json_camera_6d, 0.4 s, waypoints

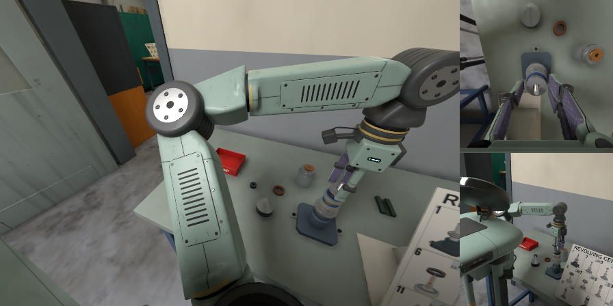R 271 82 375, 0 78 63, 42 -57 71, 45. Base. Camera 481, 0 -78 -62
{"arm": {"position": [0.271, 0.082, 0.375], "rotation": [-0.908, -0.264, 0.327, 0.420, -0.567, 0.708], "gripper": 0.045}, "base": [0.000, 0.000, 0.000]}

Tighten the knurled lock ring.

{"arm": {"position": [0.271, 0.082, 0.374], "rotation": [-0.742, -0.420, 0.523, 0.671, -0.464, 0.579], "gripper": 0.024}, "base": [0.000, 0.000, 0.000]}
